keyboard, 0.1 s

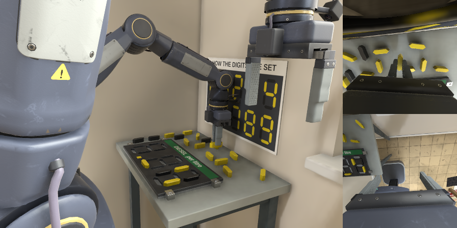R 171 82 382, 0 100 0, 44 0 -90, 110. L 165 315 838, 0 100 0, 24 0 -97, 13. Base. Camera 360, 0 25 97, 100 0 0

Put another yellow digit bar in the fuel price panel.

L> a23 r3 s8 q1 x13
